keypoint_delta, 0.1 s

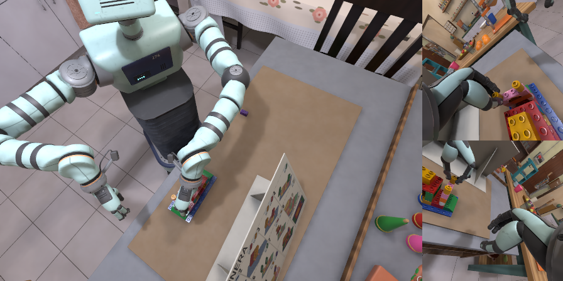R -312 669 114, 0 100 0, 49 0 -87, 29, tips 12 18 105, 18 59 105, 4 60 105. L -127 708 117, -5 100 -4, 29 5 96, 9, tips 12 -25 105, 18 -47 106, 4 -47 106. Base. Camera 819, -5 90 44, 100 6 0

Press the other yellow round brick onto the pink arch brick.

R500500500498500504503500496t500500500i500500500m500500500 L500500500501500505498500497t500501500i500499500m500498500 B500500500
